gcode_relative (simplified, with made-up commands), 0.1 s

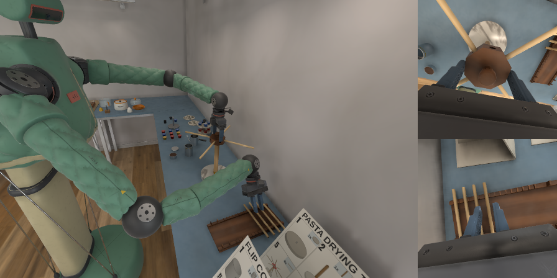R 912 -406 109, 9 -51 -85, -98 -19 1, 23. L 818 -16 295, 0 0 -100, 12 -99 0, 83. Base. Camera 534 -930 789, 22 85 -48, 97 -23 3

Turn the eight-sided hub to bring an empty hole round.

T1 G91 G1 X1.0 Y-0.1 Z-8.7
T2 G91 G1 X0.0 Y0.0 Z0.0 A0.0 B0.0 C0.0 S106.3
